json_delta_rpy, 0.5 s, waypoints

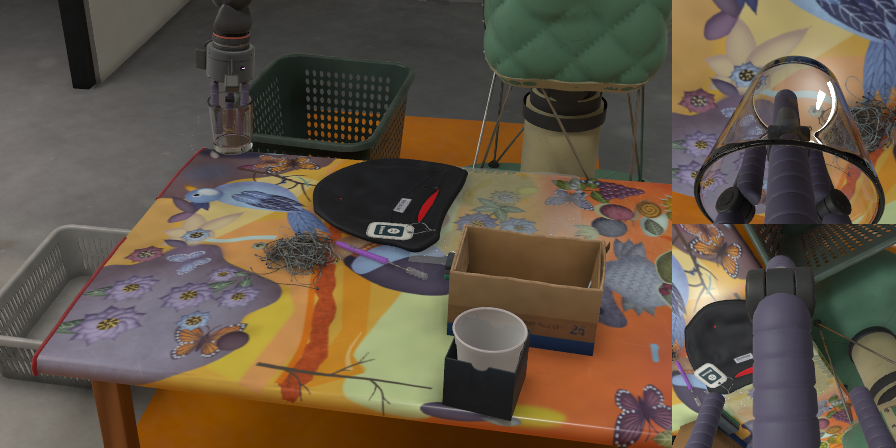R 488 84 363, 0 0 -100, 0 -100 0, 102. L 601 429 194, 8 8 -99, -69 -72 -11, 27. Camera 89 1909 911, 18 -84 -51, -98 -20 -2

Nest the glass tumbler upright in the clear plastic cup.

{"right": {"position": {"x": 0.1, "y": -0.2, "z": 0.2}, "rotation": {"roll": 0.1, "pitch": -0.1, "yaw": 0.0}}, "left": {"position": {"x": -110.1, "y": 89.7, "z": 0.0}, "rotation": {"roll": -0.2, "pitch": 0.4, "yaw": 0.7}, "grip": 0.41}}
